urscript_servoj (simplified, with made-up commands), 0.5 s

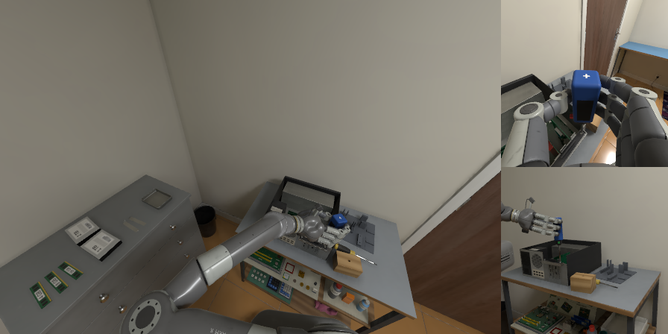R joints -92 90 -87 140 30 33 139, 458 -130 1106, 30 -91 -30, -95 -31 1, 35, tips 0 -30 175, 30 29 178, 0 29 178, -30 29 177. Torso joints 817. Base. Camera 26 167 1701, 79 9 -61, 11 -99 0
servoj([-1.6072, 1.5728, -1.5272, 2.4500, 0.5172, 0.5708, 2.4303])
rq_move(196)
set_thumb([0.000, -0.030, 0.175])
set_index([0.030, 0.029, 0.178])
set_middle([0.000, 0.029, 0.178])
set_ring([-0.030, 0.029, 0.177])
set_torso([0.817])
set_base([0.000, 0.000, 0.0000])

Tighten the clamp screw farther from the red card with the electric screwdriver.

servoj([-1.6032, 1.5750, -1.5121, 2.4479, 0.5297, 0.5663, 2.4351])
rq_move(221)
set_thumb([0.000, 0.009, 0.156])
set_index([0.030, 0.005, 0.170])
set_middle([0.000, 0.005, 0.170])
set_ring([-0.030, 0.006, 0.170])
set_base([0.000, 0.000, -0.0001])
